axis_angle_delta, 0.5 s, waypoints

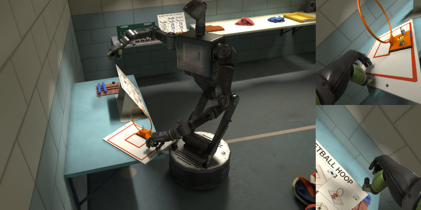R 360 -522 1025, 22 -18 -96, 93 -26 27, 17, tips 17 25 106, 17 69 108, 6 43 74, -10 40 66, -21 39 59. L 630 136 738, 26 -32 -91, -57 71 -41, 30, tips 14 -24 123, 24 -69 125, 6 -70 125, -10 -40 66, -22 -39 59. Base. Camera 1428 1037 1724, -59 -62 -51, -70 71 -6

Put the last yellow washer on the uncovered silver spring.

right position: -6.3 -7.4 -6.0; rotation: -0.14 0.71 -0.69 3.5; gripper: 1.6; thumb: 0.0 0.0 0.0; index: 0.0 0.0 0.0; middle: 0.0 0.0 0.0; little: 0.0 0.0 0.0
left position: -0.3 0.1 -0.8; rotation: 0.20 0.96 -0.19 0.4; gripper: 4.3; thumb: 0.1 1.3 0.2; index: 0.0 0.0 0.0; middle: 0.0 0.0 0.0; ring: 0.0 0.0 0.0; little: 0.0 0.0 0.0
